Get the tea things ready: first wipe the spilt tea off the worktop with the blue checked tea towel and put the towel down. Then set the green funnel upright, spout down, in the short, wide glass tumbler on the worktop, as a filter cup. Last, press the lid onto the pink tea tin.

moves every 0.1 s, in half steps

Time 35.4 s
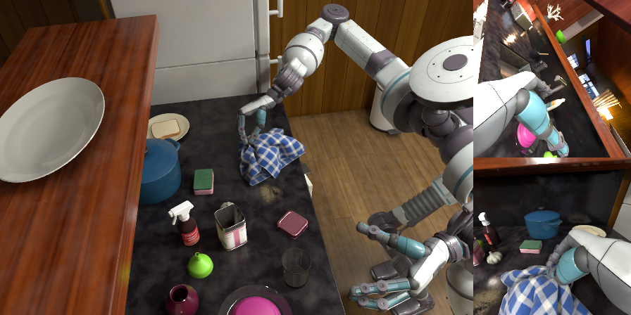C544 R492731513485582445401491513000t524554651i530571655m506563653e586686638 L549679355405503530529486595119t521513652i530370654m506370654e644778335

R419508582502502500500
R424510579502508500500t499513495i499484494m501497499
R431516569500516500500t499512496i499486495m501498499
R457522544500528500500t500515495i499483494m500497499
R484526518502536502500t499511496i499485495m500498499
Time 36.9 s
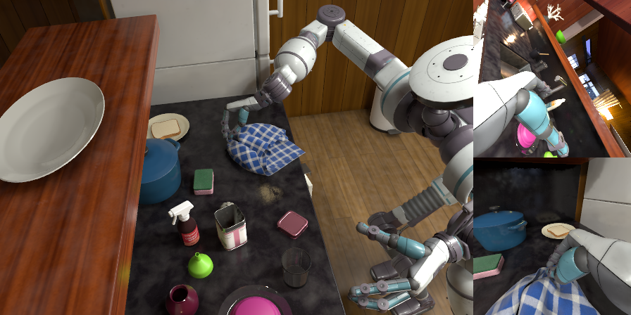C544 R476739530466582454413491548000t524554652i530571656m506563653e583686636 L549679354405503530529486595119t521513652i530370654m506370654e644778335

Rt499508497i500488496m500501500 L498500502t500498501i500502501m500503500
Rt497487502i500507500m499518503 L493500507496500496500t500494501i500506501m500506500
Rt497460503i500528501m499537503 L486500515493498491500t500491501i500509501m500509500
Rt499453502i499543499m500548500 L477502526490496483500t500490501i500509500m500510500
Rt499461499 L468504537486496476500t500490500i500509500m500511500
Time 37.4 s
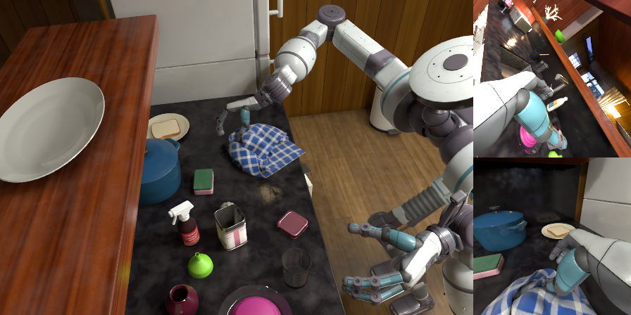C544 R476739530466582454413491548072t522514655i530605656m505607656e583686636 L545679358405513527526489596100t522502654i530382655m506381654e643772331

Ri500518498 L459504546485496472500t500490500i500510500m500511500
Rt499489498 L455504548483498470500t500490500i500510500m500511500e479376448
Rt500494499 L455506544483498470500t500490500i500510500m500510500e476378455
R500498500t500498500 L460506540485498470500t500489500i500510500m500510500e450404479
R500490500 L455506544487498471500t500490500i500511500m500510500e415432503
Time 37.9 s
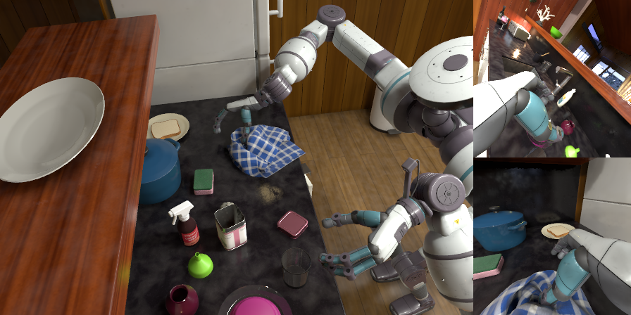C544 R476739530466582454413491548097t521499653i530616655m506616654e583686636 L534682370411540521521497598067t522486653i530399655m506399654e635745321

R498484500 L445508547487500469500t500491500i500511500m500511500
R498472500t500501500 L443510546487502469500t500491500i500505500m500505500
R500458500 L447508545487502471500t500493500i500505500m500505500e424440516
R502448500500498500500 L452508541489502475500t500498500i500504500m500504500e460412502
R502442500 L450510539489502473500t500501500i500501500m500501500e474394495
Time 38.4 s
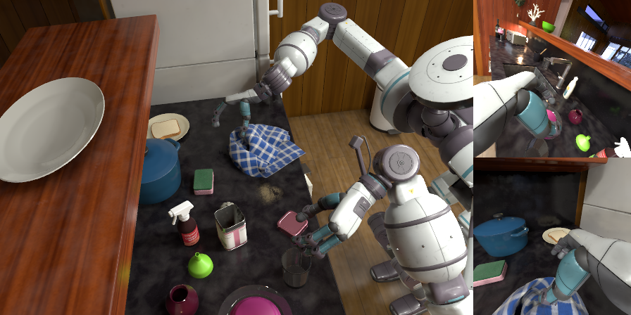C544 R476729529466582454412491547096t521500653i530616655m506616654e584684636 L521686381424564515522503598047t522476654i530409655m506409654e613728325

R500440500 L442512540491504471500t500495499i500505499m500502499e472392503
R498450500 L430518541491506469500t500498500i500501500m500501500e456404520
R498466498500498500500 L419522542491510467500t500497500i500503500e445424531
R500484500 L409530541493514465500t500501500i500498500e444432535
L403534540495516467500e452424535
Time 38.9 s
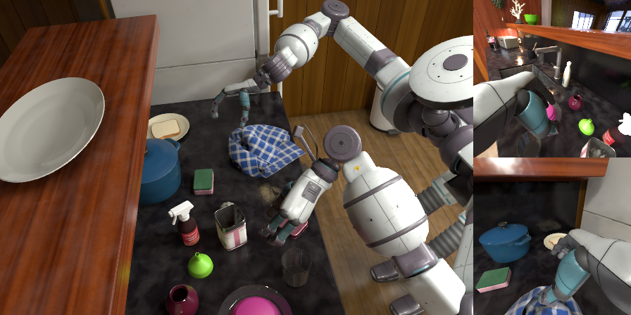C544 R476720529467582454412491546096t521500653i530616655m506616654e585681636 L502693392448584513530504595043t522474653i530411655m506410654e601705330

R500500500 L400538532497520472500e467426529
L399542524500524478500e467454529
L400550512502528484500e467494525
L401558506505532488500e470524519
L405562500506534497500e481536510
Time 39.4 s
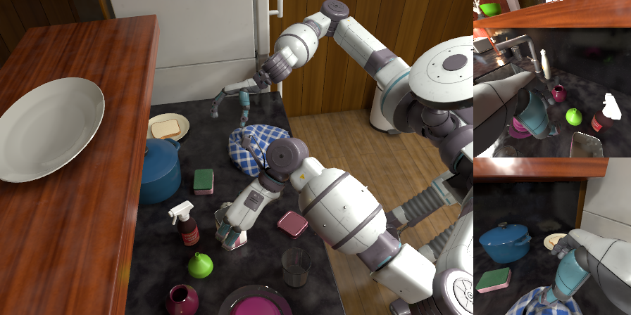C544 R476720529467582454412490547096t521500653i530616655m506616654e585681636 L478705397469593522551497586044t522474653i530409654m506410654e592696338

L414570495508536503500e485560505
L422570494507538509500
L431578491507536511500
R500500500 L442578492507532515500
L456578496507528515500
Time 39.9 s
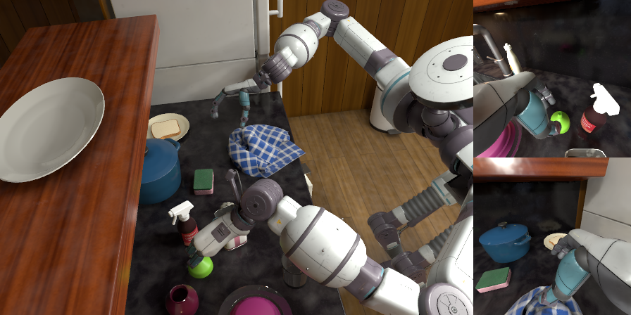C544 R476720529467582454412491547096t521500653i530616655m506616654e585681636 L460724396473590535575497566044t522474653i530409654m506410654e590711338

L474564501505520513500e517546488
L488544503505512511500
L496522502
hold
hold
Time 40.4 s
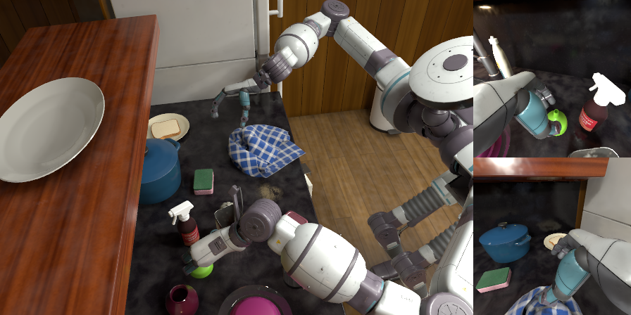C544 R476720529467582454412491547096t521500653i530616655m506616654e585681636 L457732397471587539580500560044t522474653i530409654m506410654e593718336

L500500502500500500500
hold
L496504504
L491510505
L489516507
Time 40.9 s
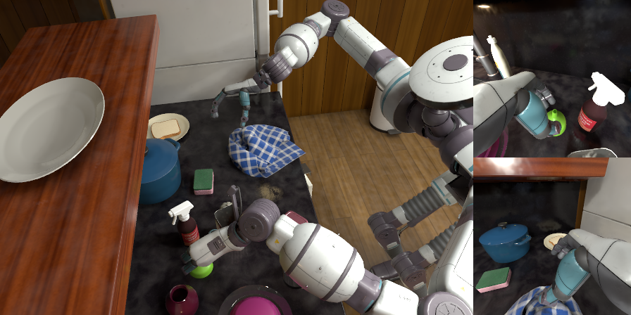C544 R476720529467582454412491547096t521500653i530616655m506616654e585681636 L456733398471587539580500560044t522474653i530409654m506410654e592718337

L487518507
L489514507500502500500
L493510505
L496504504
hold
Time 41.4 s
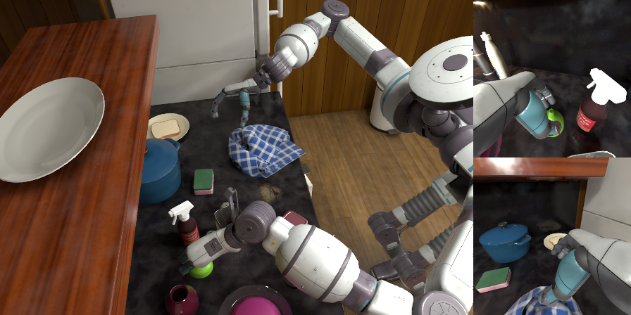C544 R476720529467582454412491547096t521500653i530616655m506616654e585681636 L454736399471587539581500559044t522474653i530409654m506410654e590720338

hold
hold
Lt500496500i500504500m500504500
Lt500495500m500505500
Li500504500m500505500
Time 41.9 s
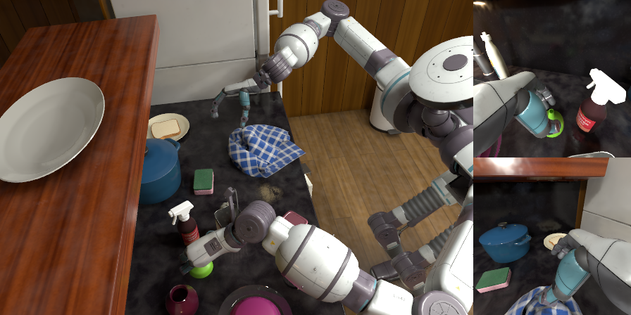C544 R476720529467582454412491547096t521500653i530616655m506616654e585681636 L454736399471587539581500559037t522471653i530413654m506414654e590720338

Lt500496500i500504500m500505500
Li500504500m500505500
Lt499497500i500504500m500505500
Lt499496500i500504500m500505500
Lt500496500i500504500m500505500
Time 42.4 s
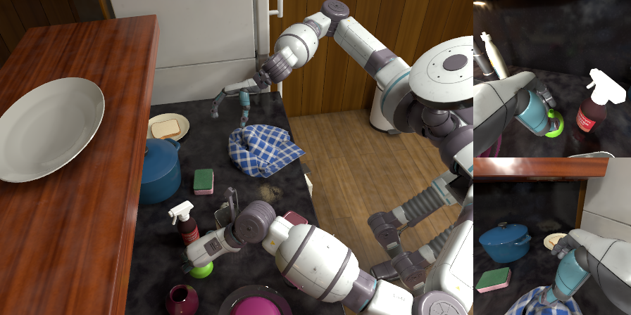C544 R476720529467582454412491547096t521500653i530616655m506616654e585681636 L454736399471587539581500559025t521466653i530419654m506422655e590720338

Lt500496500i500504500m500505500
Lt500496500i500505500m500505500
Lt500496500i500505500m500505500
Lt500496500i500505500m500505500
Lt500496500i500505500m500505500
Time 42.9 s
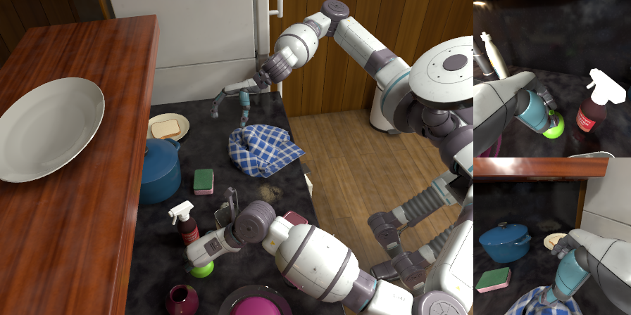C544 R476720529467582454412491547096t521500653i530616655m506616654e585681636 L454736399471587539580500559011t522460653i530427655m506430655e590720338

Lt500496500i500505500m500505500
Lt500501500i500505500m500501500
Lt500501500i500505500
Li500506500
Lt500493499i500502499m500503499
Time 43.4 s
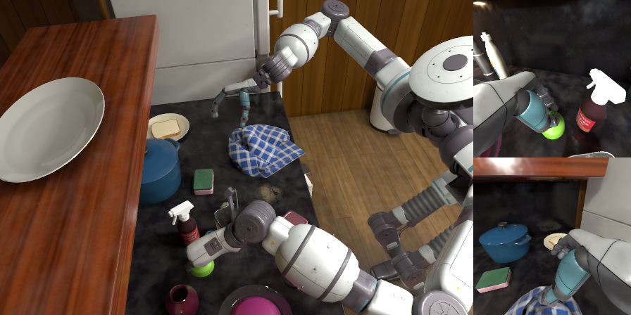C544 R476720529467582454412491547096t521500653i530616655m506616654e585681636 L454736399471587539580500559008t522460654i530433655m506431655e590720338

Lt501489498i500502498m500504499
Lt501489497i500502498
Lt500490497i500505498m500505498
hold
hold
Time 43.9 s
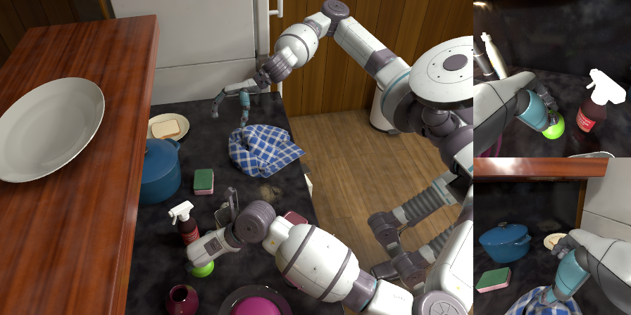C544 R476720529467582454412491547096t521500653i530616655m506616654e585681636 L454736399471587539580500559005t522457653i530433654m506432655e590720338

R506502503496498502500 L500496500
R513502507491496505500 L502486498
R525504515483492508500 L507472495504498498500
R536506520477490512500 L511460489506498499500
R548506523472486515500 L518456478508498497500e518480486
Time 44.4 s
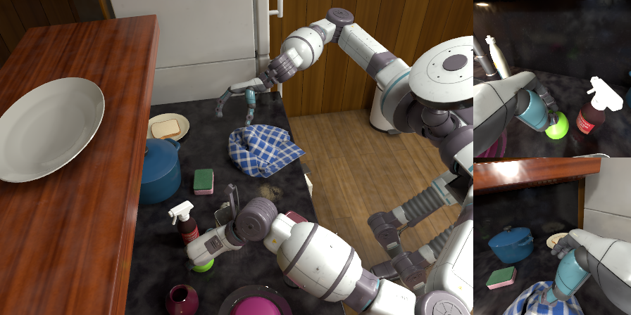C544 R482720532464573442410490543096t521500653i530616655m506616654e593692643 L456730397472586541580497560003t522456653i530433654m505432655e591718338

R552506521470484517500 L528454465508496497500e524478480
R553504517470484519500 L537456451513496495500e537482472
R553502511470484521500 L546460446515496495500
R550498505470484523500 L550466439517496494500
R546492499471484525500e575590510 L557468437521496494500
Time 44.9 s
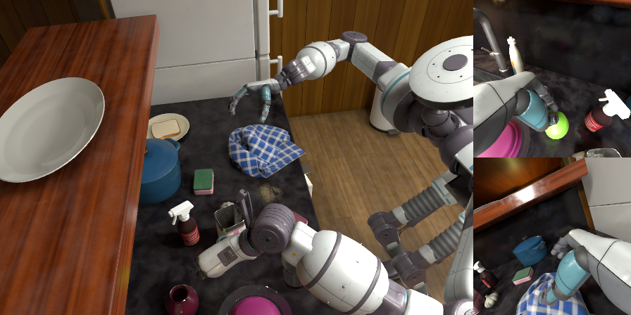C544 R495719534463548420407482533096t521500653i530616655m506616654e614722651 L467719384473582551577487562003t522456653i530433654m505432655e600714331

R543488490473484525500 L559470436525496494500m501506497
R540482480475484528500 L563472434525496492500t501490497i499505498
R533474467477484530500 L565474438529498493500t501489497i499506498m501507497
R526468458479484530500 L562474446531498493500e568504469
R521466452483486526500e478554482 L552480459529498493500i500506498e555500475
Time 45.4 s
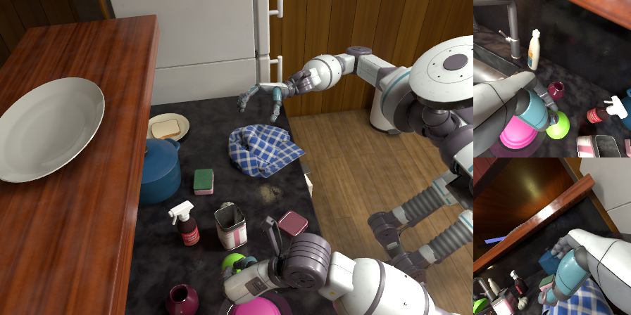C544 R504712526466521409410465526096t521500653i530616655m506616654e623740649 L483711370475569568574467559002t522456653i529433654m506432655e617716322

R515466451488488523500 L543480470527500495500
R509466453490490521500 L538482480525500494500
R503466452494490521500 L532484485525500494500
R501466450496490520500 L527486495525500494500t500491498i500504499
R501466450496492518500 L524486496522500496500t499493498i500503499m500506497
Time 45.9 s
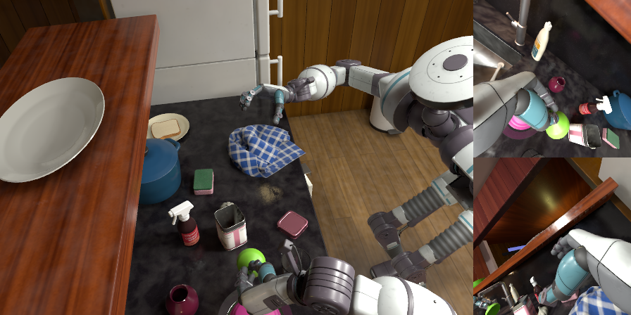C544 R506702513471510405416450520096t521500653i530616655m506616654e611752643 L492707367477553582571452551003t522456653i530433654m506432655e626717318

R499464446496492518500e438556458 L522484500522500496500
R500462444498492518500e431552451 L519482508524502496500
R496460443500490518500e429542451 L517482512524502496500
R492460439502490518500e423532448 L516484518525502494500
R491454435502490520500e417522445 L514480524527502495500
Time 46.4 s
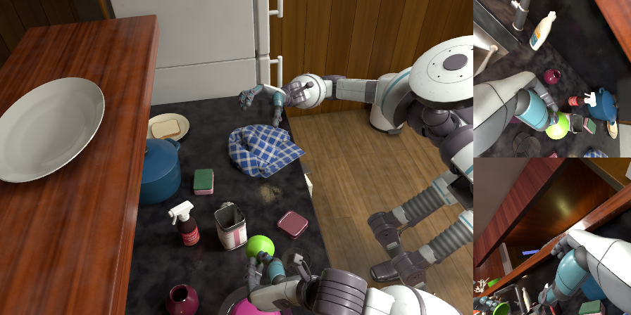C544 R506692497478506403424436514096t521500653i530616655m506616654e593763631 L497701370480535591570439539003t522456653i530433654m506432655e630718317

R491454431504490519500e413514443 L511480531529502495500
R487452426504490519500e409502443 L508476541531502495500
R486450422506488519500e408490440 L505476549531504495500
R482448420508488519500e406474440 L500472560533504495500
R480448416510488519500e407460442 L497468570537504496500t500492498i499504499m501507497
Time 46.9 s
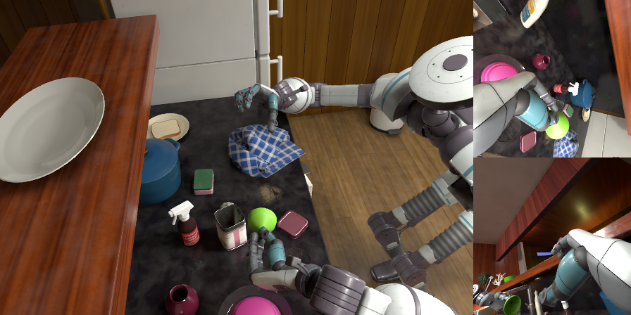C544 R503679477487508401436424502096t521500653i530616655m506616654e569762616 L498693383483509598567428519003t522456653i530433654m506432655e629722318

R480450418510488519500e413448445 L494468580537504494500t500490497i499505498m501507496
R482456424511488515500e426438456 L492468582535504493500t500489497
R483462434511488513500e439422472 L488466581533504493500t500491497i500504498
R484470440511490511500e449410485 L487466587535506493500t500490497
R483474446509492511500 L485466591535506495500
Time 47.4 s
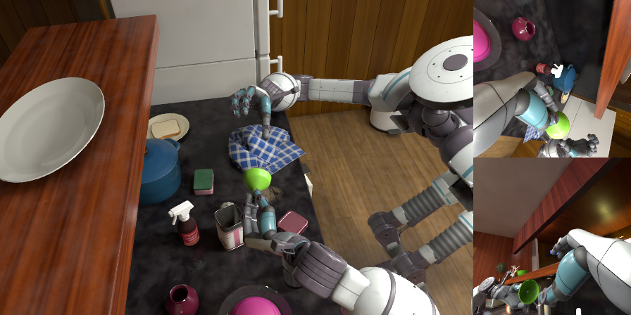C544 R499669458496516401447416488096t521500653i530616655m506616654e551744606 L496683405487480597563422492003t522456653i530434654m506432655e620727321

R487482454509492509500 L483470589533504495500t500489497i500505499
R488488465507494507500 L483470585529504495500i500505498e457518524
R492494479506496505500 L487476567523504494500t500490497m500508496
R495500489 L492484543517502496500
R496502498502500500500 L496494522t500491498i499504499
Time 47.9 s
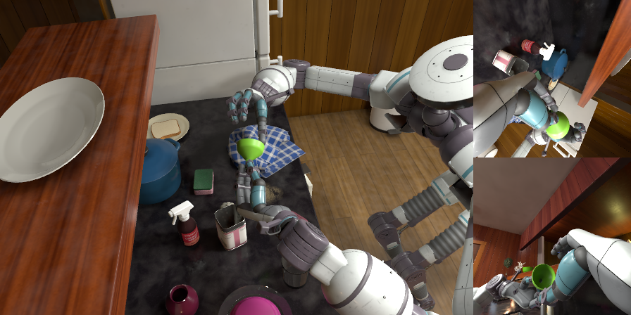C544 R497667451499521402452414482096t521500653i530616655m506616654e545725605 L492676422488461591559423475002t522456653i530434654m505433655e610732327

L499498506504500500500t499493498i499502499m501507497
hold
Li500503499
Rt500502500m500499500
R501500494502500500500t500505500i500496500m500495500 L500500500
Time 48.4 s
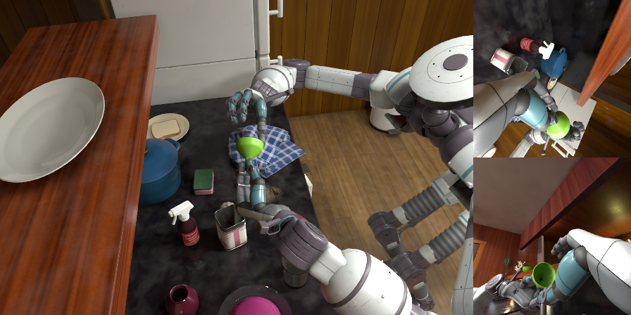C544 R497667451499521402452414482094t521501653i530616655m506616654e545725606 L492676422488460591559424474003t522456653i530433654m506432655e610732327

R502500482504500500500
R501502466506502499500t500502500i500501500m500499500 L500500500
R499506452508502499500i500499500m500499500
R497508453i500498500
R495506467504502500500
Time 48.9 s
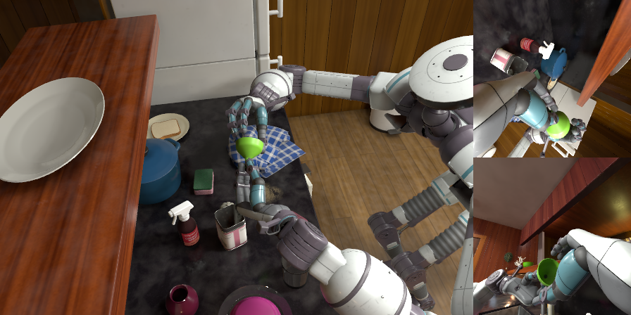C544 R497669441499526404451416478087t521504653i530612655m506612654e541727598 L492676422488460591559424474003t522456653i530433654m506432655e610732327

R498506484
R501502492
R500500496
hold
hold
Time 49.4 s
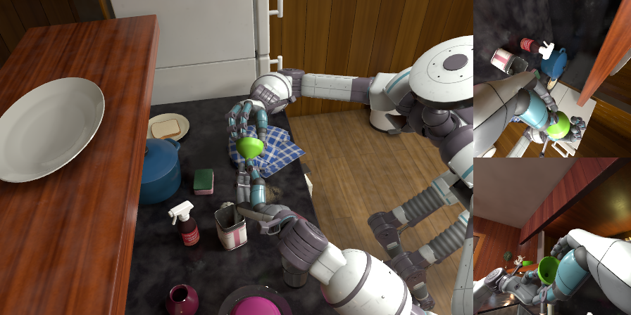C544 R497669439498527404451416477087t521504653i530611655m506612654e539729595 L492676422488460591559424474003t522456653i530433654m506432655e610732327

Rt500502500m500499500
Rt500506500i500496500m500495500
hold
Rt500506500i500496500m500495500
Rt500505500i500496500m500495500
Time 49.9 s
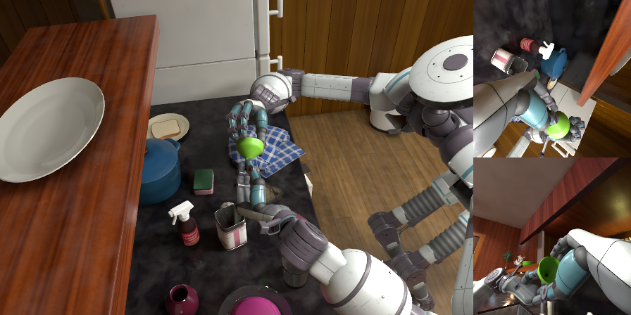C544 R497669439498527404451416477075t521511653i530607655m506606654e539729595 L492676422488460591559424474003t522456653i530433654m506432655e610732327

Rt500505500i500496500m500495500
Rt500505500i500496500m500495500
Rt500504500i500495500m500501500
Rt500500501i500500499m500499500
Rt500503500i500498500m500498500
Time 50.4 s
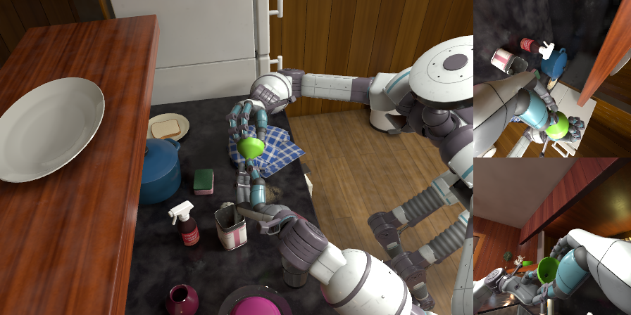C544 R497669439498527404451416477069t521514654i530604654m506603654e539729595 L492676422488460591559424474003t522456653i530433654m506432655e610732327

Rt501508500i500496500m500497500
Rt501509499i500494500
Rm500497499
Rt500509499i500493500m500495499
hold
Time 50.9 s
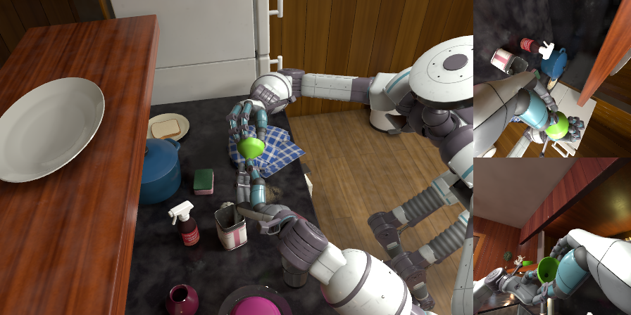C544 R497669439498527404451416477066t522516653i530602655m506602654e539729595 L492676422488460591559424474003t522456653i530433654m506432655e610732327

hold
Lt499495499i500501500m500504498
Rt500509499i499494499m500496500 Lt500499500i500501500m500501500
Rt500508499i500495499m500496500 Lt500500499i500499500m500499500
Ri500495499 Lt500500499
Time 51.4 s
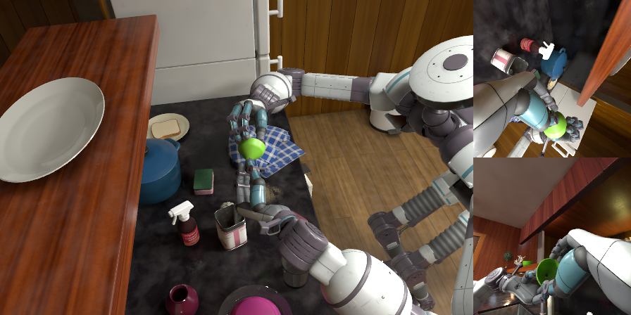C544 R497669439498527404451416477055t522521653i530597654m506596654e539729595 L492676422488460591559424474006t522458653i530432654m506432655e610732327

Rt500508499i500495500m500497500 Lt500501500i500499500m500499500
Li500499500m500498500
Rt500509499m500497500 Lt500504500i500495500m500495500
Ri500495500 Lt500507500i500489500m500488500
Lt499509500i500486500m500488500
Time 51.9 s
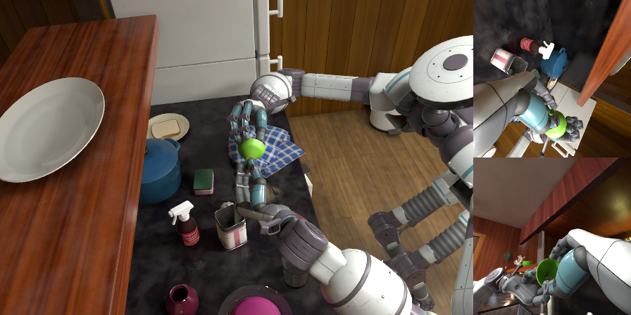C544 R497669439498527404451416477055t521521653i530596655m506596654e539729595 L492676422488460591559424474020t522464653i530424654m506422655e610732327

Lt499510500i500488500m500489500
Lt500510500i500489500m500490500
Lt500510500i500490500m500490500
Lt500511500i500490500m500490500
Lt500511500i500490500m500490500
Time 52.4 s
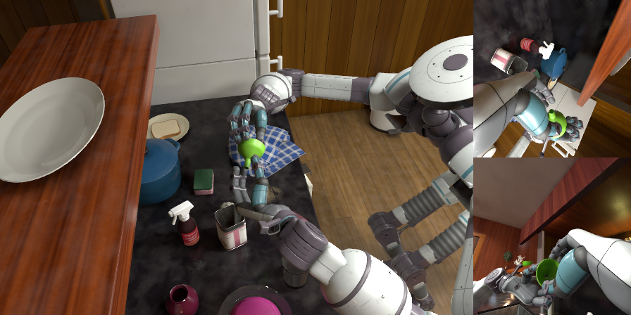C544 R497669439498527404451416477055t521521653i530596655m506596654e539729595 L492676422488460591559424474054t521480653i530406654m506406655e610732327

Lt500511500i500489500m500489500
Lt500511500i500489500m500489500
Lt500511500i500489500m500489500
Lt500511500i500490500m500490500
Lt500510500i500490500m500490500
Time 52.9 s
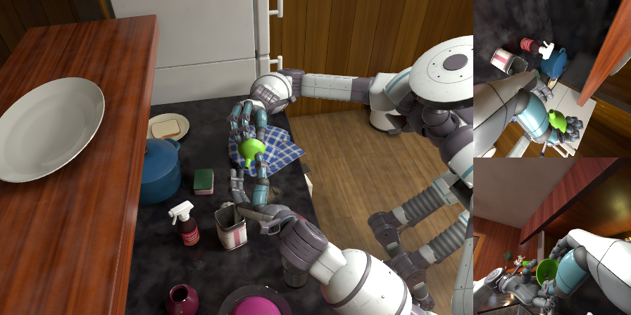C544 R497669439498527404451416477055t521521653i530596655m506596654e539729595 L492676422488460591559424474089t521497654i530388655m505388655e610732327

Lt500506500
Lt500501500
hold
hold
hold
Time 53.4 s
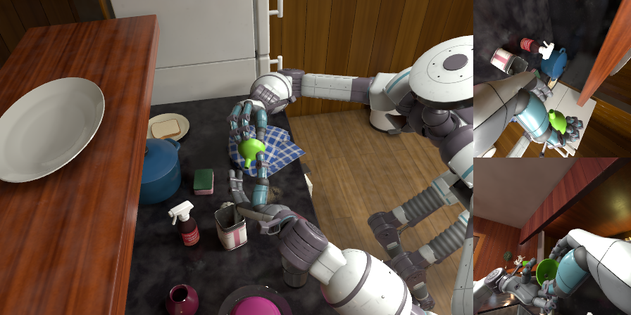C544 R497669439498527404451416477055t521521653i530596655m506596654e539729595 L492676422488460591559424474097t521500654i530384655m505383655e610732327

hold
hold
hold
hold
L498500496498500500500
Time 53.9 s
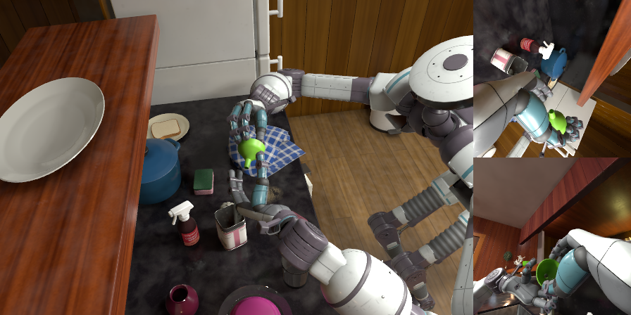C544 R497669439498527404451416477055t521521653i530596655m506596654e539729595 L492676422488460591559424474096t521500654i530384655m505383655e610732327

R500500502502500498500 L497504486496500502500
R500500502506502497500 L499508468490498503500
R500502502513504495500 L505512446481496504500
R498506500519506494500 L513510431473494505500
R496512496523508490500 L523508430467492507500e545462472
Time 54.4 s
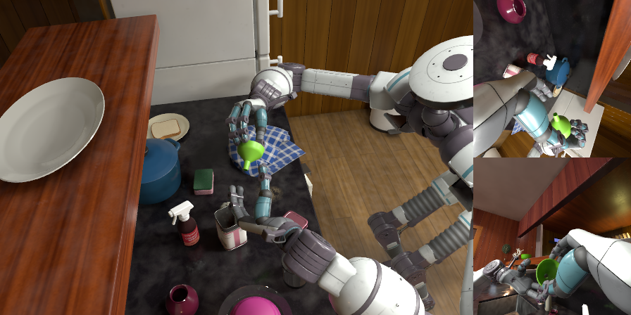C544 R496671440496537407447421471055t521521653i530596655m506596654e539723597 L494679410486474596563423488097t521500654i530384655m505383655e614729324

R497514492527510489500 L528506439463492508500e545452472
R499518486529510489500t502509499i499495499 L532502447461492510500
R500520482529508489500 L535500451461492508500
R502522476529508487500 L539500456461490508500
R503522470529508487500 L540500458461490508500
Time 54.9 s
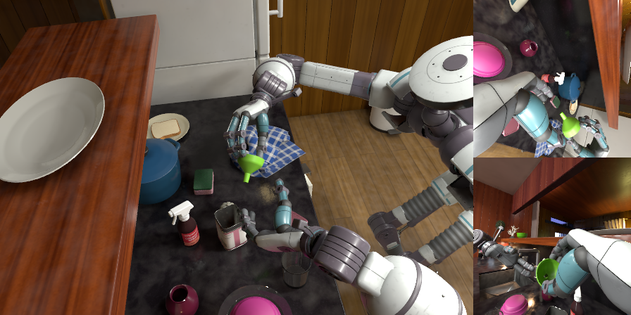C544 R496677436495559420436436457055t522521653i530596654m506596654e537712594 L502681397479506598568430519097t521500654i530384655m505383655e626719318

R508522465529508489500 L542498462461492508500
R510526461531506489500 L542498462463492508500
R513526455533506487500 L542498464463492508500
R517528449533506487500 L544500464461492508500
R522528442533504489500 L544498464461494508500
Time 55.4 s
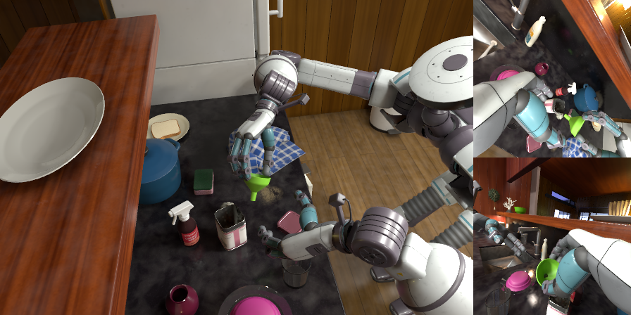C544 R499685425500579439428458445055t522521653i530596654m506596654e531700580 L513682387471536588571446546097t521500654i530384655m505383655e638712315

R525530436535504489500t499509500e476440415 L544500462461492508500
R529530429535502490500 L544500462463492508500
R538530419535502490500 L546502462463492508500
R543534412535500491500 L544502458461492508500
R548534406537500494500e493438371 L543504456461492508500
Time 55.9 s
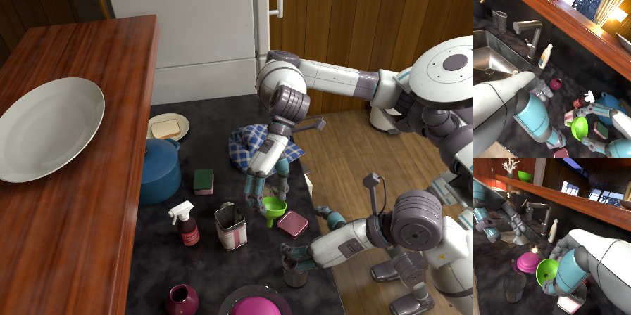C544 R509694406508594467424484437054t521521654i529596654m506596654e525686554 L524683375461561569570471565097t521500654i530384655m505383655e650708312

R552536403537498494500e502438365 L541506452463494508500
R556536407533498495500e507450368 L539506448465494509500
R548536418528498497500 L536510443467492509500
R534530441520498498500 L529510451471494507500
R519522468512498499500 L520508464479496504500
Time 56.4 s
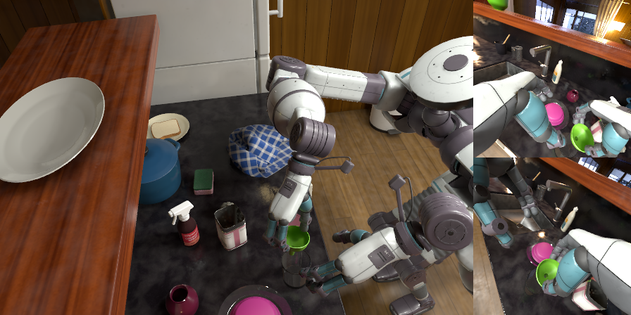C544 R521703387512599492425504434054t521521654i530596654m506596654e527675524 L532686361452574547568497574097t521500654i530384655m505383655e664707311

R507516489506498501500 L510504479490498503500
hold
L500502498498500500500
hold
R500500500
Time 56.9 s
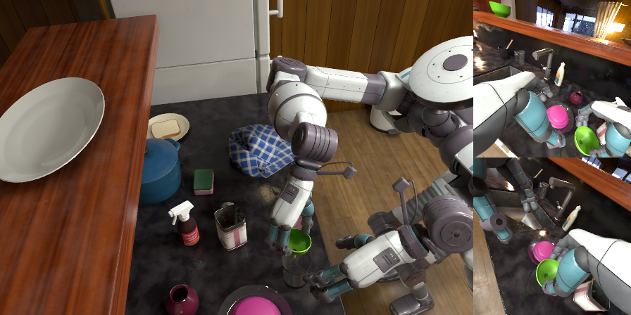C544 R521705387512599494426504433054t521521654i529596654m506596654e527675521 L533687359451576544567500574097t521500654i530384655m505383655e668707311

hold
hold
hold
L498500502
hold
